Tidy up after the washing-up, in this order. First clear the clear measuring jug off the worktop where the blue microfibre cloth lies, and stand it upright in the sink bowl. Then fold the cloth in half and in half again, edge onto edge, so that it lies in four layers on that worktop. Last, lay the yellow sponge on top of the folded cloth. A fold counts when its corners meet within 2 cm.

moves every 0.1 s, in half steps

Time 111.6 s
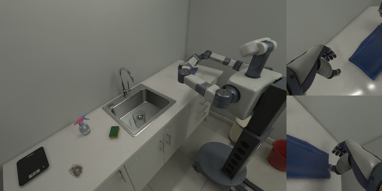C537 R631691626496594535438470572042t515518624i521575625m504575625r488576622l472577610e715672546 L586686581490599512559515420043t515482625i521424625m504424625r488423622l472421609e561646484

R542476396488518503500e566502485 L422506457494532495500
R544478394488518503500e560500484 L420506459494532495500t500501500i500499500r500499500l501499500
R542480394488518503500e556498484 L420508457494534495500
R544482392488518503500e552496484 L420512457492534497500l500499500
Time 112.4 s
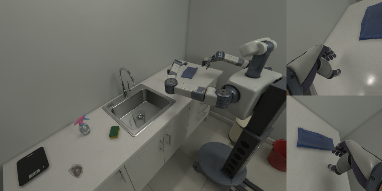C537 R648684583498597523459478589042t515518624i521575625m504575625r488576622l472577610e737671539 L555690564498600506517506402045t514483625i521423625m504423625r488422622l472420609e533650458

R542492392487518505500 L420522457492534499500
R541494398488518503500 L422522459494532499500
R539496406490516503500 L430522464494530499500e482510466
R530496427492514503500 L443518470496524500500
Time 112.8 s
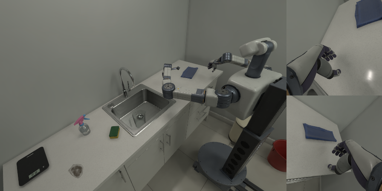C537 R655682565497598518470482594042t515518624i521575625m504575625r488576622l472577610e742670537 L541694557500600502498502400045t514483625i521423625m504423625r488422622l472420609e528653450

R522498448 L462512480496518500500
R513500473496504500500 L479508490
R505502489
hold
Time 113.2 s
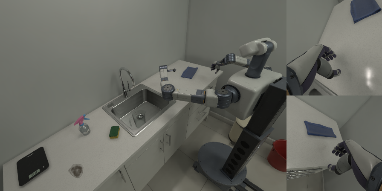C537 R659682556496599515475484596042t515518624i521575625m504575625r488576622l472577610e743670536 L535696553500600500488500401045t514483625i521423625m504423625r488422622l472420609e527654448

hold
hold
B500500496
B500500485
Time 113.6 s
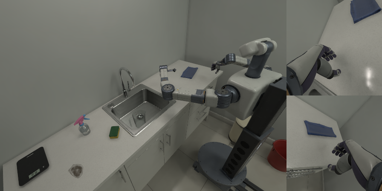C537 R659682555497599515475485596042t515518624i521575625m504575625r488576622l472577610e743670536 L535696553500600500488500401045t514483625i521423625m504423625r488422622l472420609e527654448

L502500500 B500500470
B500500455
B500500442
B500500433
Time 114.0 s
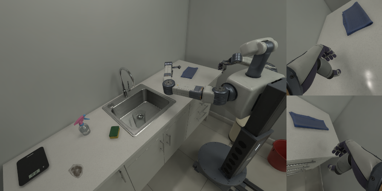C537 R679682555499599515489485598042t515518624i521575625m504575625r488576622l472577610e757670525 L555696570500600500473500404045t514483625i521423625m504423625r488422622l472420609e531654464

B500500428
B500500427
B500500431
B500500440
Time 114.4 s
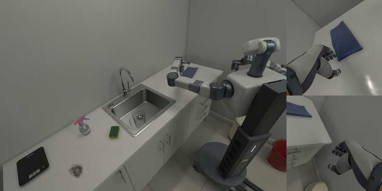C537 R706682548502599515510485598042t515518624i521575625m504575625r488576622l472577610e776670503 L589696589500600500454500411045t514483625i521423625m504423625r488422622l472420609e543654490

B500500451
B500500464
B500500481
hold
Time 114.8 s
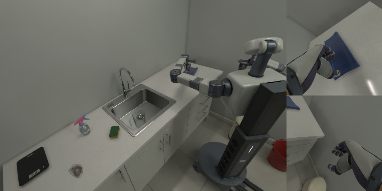C537 R717682543503599515519485597042t515518624i521575625m504575625r488576622l472577610e784670490 L604696595500600500446500416045t514483625i521423625m504423625r488422622l472420609e551654503

hold
hold
hold
L502500500500502500500
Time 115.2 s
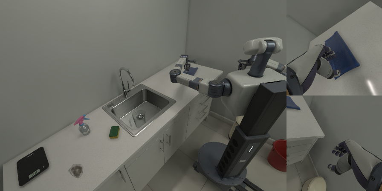C537 R716682544503599515518485597042t515518624i521575625m504575625r488576622l472577610e784670490 L603696595500600500446500416045t514483625i521423625m504423625r488422622l472420609e551654503

hold
hold
L498500500
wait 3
L502520502
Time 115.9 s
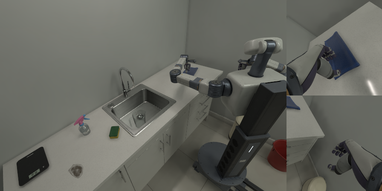C537 R716682544503599515518485597042t515518624i521575625m504575625r488576622l472577610e784670490 L603696595500600500446500416045t514483625i521423625m504423625r488422622l472420609e551654503

L503540506
L505556509
L507556509
L505548507
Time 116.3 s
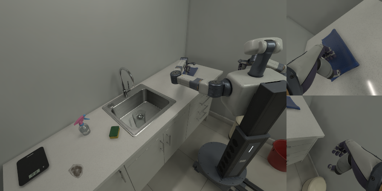C537 R716682544503599515518485597042t515518624i521575625m504575625r488576622l472577610e784670490 L604705596500600500446500416045t514483625i521423625m504423625r488422622l472420609e553658504

L504536504
L502520502
hold
hold
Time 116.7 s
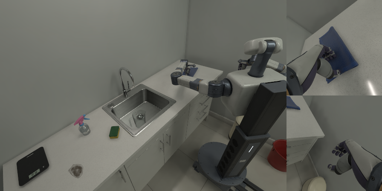C537 R716682544503599515518485597042t515518624i521575625m504575625r488576622l472577610e784670490 L605710597500600500446500416045t514483625i521423625m504423625r488422622l472420609e554661504

Lt501501500
L500502500
L500506500
L500508500
L500510500
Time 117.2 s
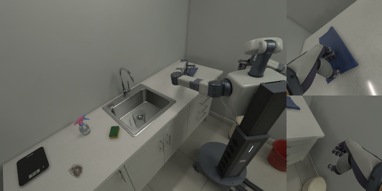C537 R716682543503599515518485597042t515518624i521575625m504575625r488576622l472577610e784670490 L605710597500600500446500416046t515483624i521423625m504423625r488422622l472420609e554661504

hold
L500510500r500504500l500505500
L502510502t501484497i500508499m500504499r500506500l500506500
L503510506t503468491i500516497m500508498
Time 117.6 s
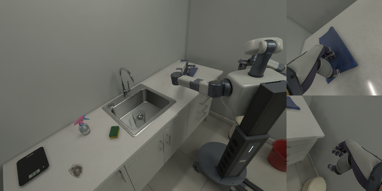C537 R716682543503599515518485597042t515518624i521575625m504575625r488576622l472577610e784670490 L605711597500600501446501416034t515475623i521427625m504426624r488427622l472425609e554661504

L503510506t505456482i499524494m501513497r500504500l500503500
L503508506t504467485i499521494m501512498r500505500l500505500
L501508506t502479490i500518494m500511498r500507500l500507500
L503508506t503479490i500519494m500510498r500506500l500507500
